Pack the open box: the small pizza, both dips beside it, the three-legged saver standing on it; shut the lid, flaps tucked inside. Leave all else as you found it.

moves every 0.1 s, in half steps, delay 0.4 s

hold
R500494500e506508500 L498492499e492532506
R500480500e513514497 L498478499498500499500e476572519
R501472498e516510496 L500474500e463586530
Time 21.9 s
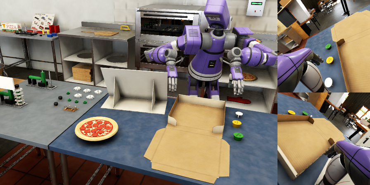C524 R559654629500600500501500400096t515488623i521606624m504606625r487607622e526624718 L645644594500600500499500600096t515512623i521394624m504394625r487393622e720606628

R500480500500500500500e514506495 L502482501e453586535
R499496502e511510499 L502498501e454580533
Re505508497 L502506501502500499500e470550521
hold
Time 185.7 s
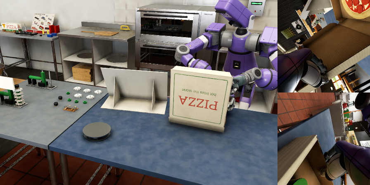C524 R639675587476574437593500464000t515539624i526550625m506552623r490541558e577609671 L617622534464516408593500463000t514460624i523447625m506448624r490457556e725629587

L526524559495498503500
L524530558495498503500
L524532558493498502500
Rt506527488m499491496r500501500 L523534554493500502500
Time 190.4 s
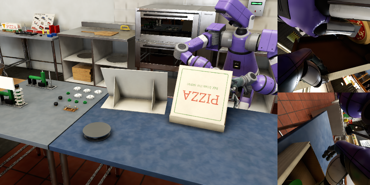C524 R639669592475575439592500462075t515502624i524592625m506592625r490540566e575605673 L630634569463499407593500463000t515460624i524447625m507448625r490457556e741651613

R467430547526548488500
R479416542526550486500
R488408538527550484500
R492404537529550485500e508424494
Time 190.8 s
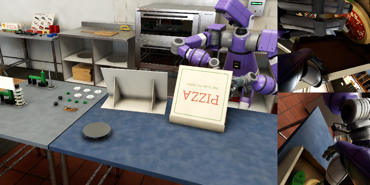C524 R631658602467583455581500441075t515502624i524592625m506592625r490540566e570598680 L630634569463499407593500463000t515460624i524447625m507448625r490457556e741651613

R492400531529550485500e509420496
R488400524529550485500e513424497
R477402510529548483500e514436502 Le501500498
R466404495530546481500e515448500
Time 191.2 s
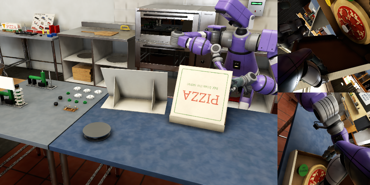C524 R627640613466593485554506416075t515502624i524592625m506592625r490540566e568585683 L630634569463499407593500463000t515460624i524447625m507448625r490457556e741651613

R455406476528546480500e517456492
R444408460525546482500
R438418446521546485500
R434426435514548487500
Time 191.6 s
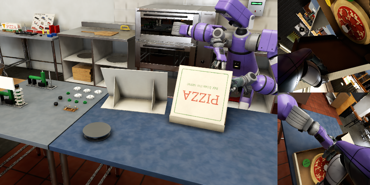C524 R623619618477596515523521405075t515502624i524592625m506592625r490540566e571569683 L630634569463499407593500463000t515460624i524447625m507448625r490457556e741651613

R435440427506550493500 Lt508472486i498507497m498514493
R436450423499550498500e536474456
R457468445498534501500e529478470
Lt508472486m501511495
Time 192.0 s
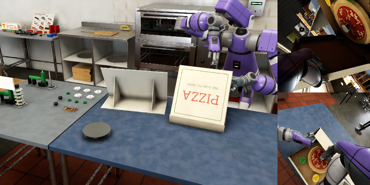C524 R611599610501593537493537407075t515502624i524592625m506592625r490540566e575561679 L630634569464499407593500464000t515460624i524447625m507448625r490457556e741651613

hold
hold
R499500498 Li498508496m499514493
hold
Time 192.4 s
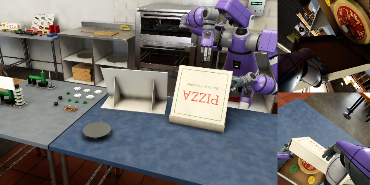C524 R601590597514592536468539413075t515502624i524592625m506592625r490540566e582556671 L630634568464499407593500464000t515460624i523447625m504448625r490457556e741651613

R497512489
R488538466
R481558454
R482564458
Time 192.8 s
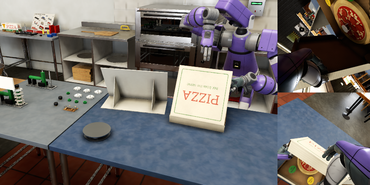C524 R601590597513593535467538413075t515502624i524592625m506592625r490540566e582556671 L630634569464499407593500464000t516459624i523447625m506447625r490457556e741651613

R488560474
R496552491
R501542502
R505534512e488506515
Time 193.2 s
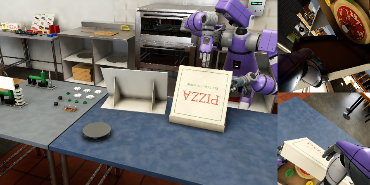C524 R598599590513592536468538413075t515502624i524592625m506592625r490540566e583560666 L630634569464499407593500464000t516459624i523447625m506447625r490457556e741651613

R507524514e488504513
R504508509e492506508
Re499498502
hold
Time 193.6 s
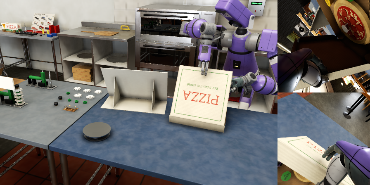C524 R598610589513593535468538413075t515502624i524592625m506592625r490540566e582566665 L630634569464500407593500464000t516459624i523447625m506447625r490457556e741651613

hold
hold
hold
R505512512496500501500 L503510511500498500500
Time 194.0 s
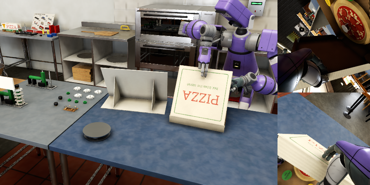C524 R598612590513593535467538413075t515502624i524592625m506592625r490540566e580566667 L630634569464500407593500464000t516459624i523447625m506447625r490457556e741651613

R512524526493500502500 L506520522498498501500t505477490i499507498m499512495
R512528534493502502500 L507524527t505481492i499506498m499510496
R510528532491502502500 L507526527499500502500t505483493i499505498m499509496
R511528530491500502500 L506528522499500502500t505484494i499503499m499508497
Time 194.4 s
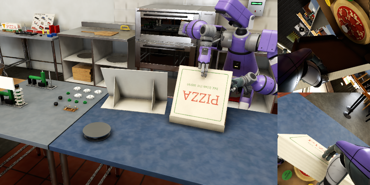C524 R598612590513593535467537413075t515502624i524592625m506592625r490540566e580566667 L630634569464499407593500464000t516459624i523447625m506447625r490457556e741651612

R509528527493500502500 L507528520499500502500t505485494m499507497
R510530525493500504500 L507530520500500500500t505485495i500502500
R510530525493500504500 L507528520500500500500t505486495i500502499m500506497
R506518516496500501500 L503518513t505487495
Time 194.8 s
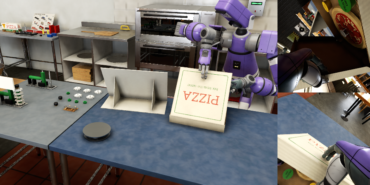C524 R601618597511595528466530411075t515502624i524592625m506592625r490540566e575568674 L632639574464496407593500464000t515461624i523447625m506448626r490456555e742655620

hold
L500502500
Lt504488496
Rm500499501
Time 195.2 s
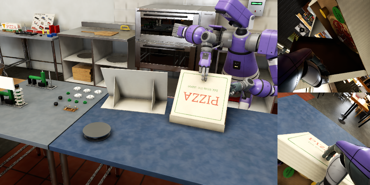C524 R603624602508597523465524409076t515502624i524592625m506592625r490540566e571571680 L633645579464494407593500464000t515461624i524447625m506448626r490456555e744659629

hold
R501502498
R499504498
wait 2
Rm500499500 Li500501500
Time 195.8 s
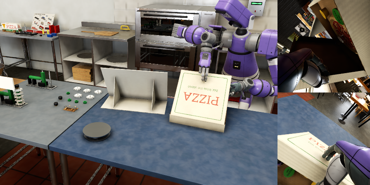C524 R603624602509597523465524409076t515502624i524592625m506592626r490540566e571572681 L633645579465494407593500465000t515461624i524447625m506448626r490456555e744659631

hold
Lt502494498m500503498
Rm500500499 Lt500501500i500500499m500501500
Li500499500m500499500
Lt500501500i500498500m500498500
Rm499499500 Lt500501500i500497500m500497500
Lt500502500i500497500m500497500
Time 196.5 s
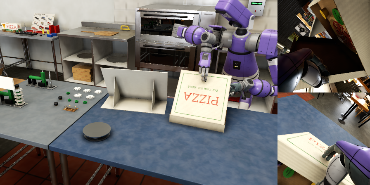C524 R603624602508597523466524409075t515502624i524592625m507592626r490540566e571572680 L633645579465494407593500465000t515462624i524447625m507447626r490456555e744659631

Lt500508499i500491500m500490499r500501502
Rm500499501 Lt500510500i500489500m500488499r500503507
Lr500502506
Lr500502510
